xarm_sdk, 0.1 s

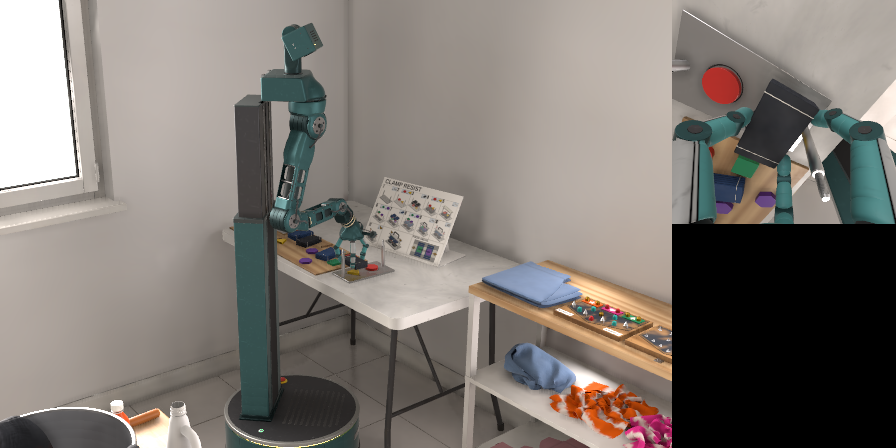R 214 165 66, 0 0 -100, -74 -67 0, 73, tips 0 -49 152, 37 21 152, -37 21 152. Base. Camera 601 -2987 1288, -13 94 -32, 99 14 0
arm.set_servo_cartesian([213.5, 165.3, 66.3, 179.9, 0.1, -47.7])
arm.set_gripper_position(419)
arm.move_thumb(0.0, -48.8, 152.4)
arm.move_index(36.9, 21.3, 151.8)
arm.move_middle(-37.0, 21.4, 152.0)
base.move(0.0, 0.0, 0.0)

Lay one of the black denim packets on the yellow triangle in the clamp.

arm.set_servo_cartesian([214.5, 166.5, 49.3, 180.3, -0.2, -47.2])
arm.set_gripper_position(334)
arm.move_thumb(0.0, -38.8, 150.4)
arm.move_index(34.9, 14.3, 150.8)
arm.move_middle(-36.1, 15.4, 150.8)
